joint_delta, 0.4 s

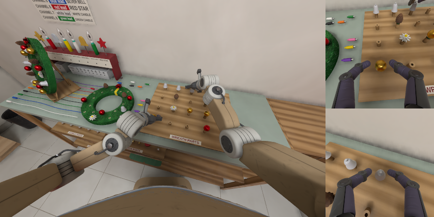R joints 44 -5 -9 62 6 -60 91, 675 -202 68, 70 4 -71, 6 -100 0, 36, tips 0 -27 146, 0 26 146. L joints 29 13 -62 115 27 -84 113, 448 54 70, 68 -21 -70, -30 -96 0, 44, tips 0 31 146, 0 -30 147. Torso joints 477. Base. Head 0 50. Camera 101 0 541, 64 0 -77, 0 -100 0

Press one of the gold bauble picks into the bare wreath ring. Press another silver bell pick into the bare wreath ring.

R491499498479505532501503t500498501i500502501 L483501498484503528497499t500500500i500500500
